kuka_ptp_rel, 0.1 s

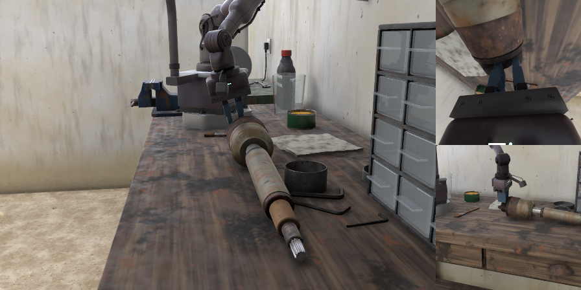R joints 26 61 -52 99 66 64 -46, 221 -353 977, 14 17 -97, -86 -46 -21, 17. Camera 626 -1290 1169, -42 87 -25, 90 43 -2

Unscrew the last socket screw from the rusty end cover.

PTP_REL {A1 6.30, A2 -0.17, A3 4.11, A4 -1.00, A5 2.76, A6 4.55, A7 -4.32}
GRIP(23.2)
